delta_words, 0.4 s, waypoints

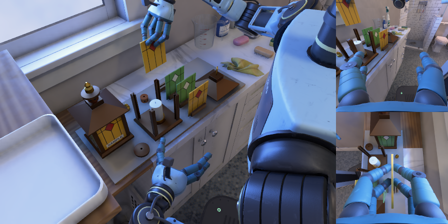R -81 417 698, -42 83 -35, -66 -1 75, 0, tips 19 -6 131, 19 8 131, -19 7 131, -19 -7 131. L 12 549 335, 39 24 89, 91 0 -40, 112, tips 19 66 131, 19 -66 131, -19 -66 131, -19 66 131. Base. Camera 700, -4 74 67, 100 6 0

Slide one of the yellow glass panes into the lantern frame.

R left 41 down 2 near 95 tipright 1t500515492i500477486m500478487r500521488 L near 1 B500500500
